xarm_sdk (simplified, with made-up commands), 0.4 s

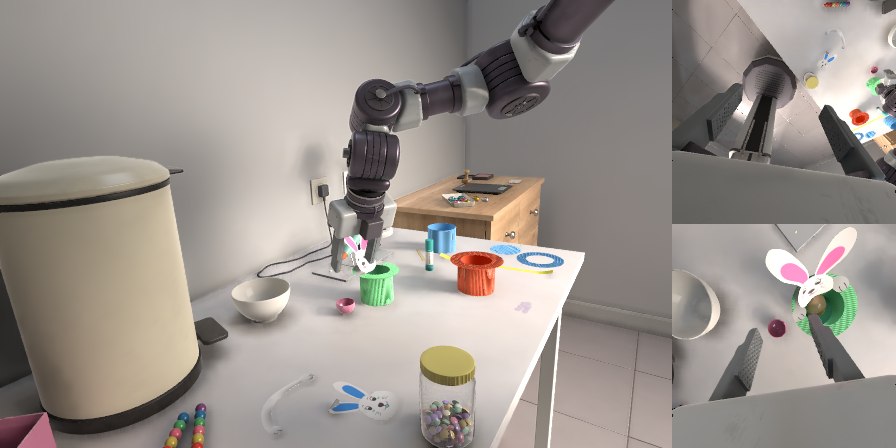R 408 -529 98, 18 -37 -91, -88 -47 1, 61. L 374 -58 499, 0 0 -100, 0 -100 0, 104. Camera 396 190 373, 5 -96 -26, -100 -4 -7
right.set_servo_cartesian([407.7, -528.9, 98.0, 179.1, -24.4, -61.4])
right.set_gripper_position(499)
left.set_servo_cartesian([374.3, -58.0, 499.4, -179.9, 0.2, 0.0])
left.set_gripper_position(850)

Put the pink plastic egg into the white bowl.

right.set_servo_cartesian([416.9, -494.7, 79.2, 179.9, -30.6, -67.5])
left.set_servo_cartesian([372.9, -57.4, 499.8, -179.9, 0.1, 0.0])
